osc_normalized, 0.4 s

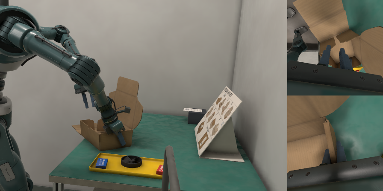R 487 -231 787, 47 4 -88, 7 -100 -1, 10. L 420 36 900, 16 -29 -94, 82 -49 29, 25. Base. Camera -43 -1393 1251, 47 86 -19, 88 -46 6

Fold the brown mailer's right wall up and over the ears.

[0.002, -0.002, 0.094, -0.003, -0.002, 0.000, 0.55, 0.000, 0.000, 0.000, 0.000, 0.000, 0.000, 0.55, 0.000, 0.000, 0.000]
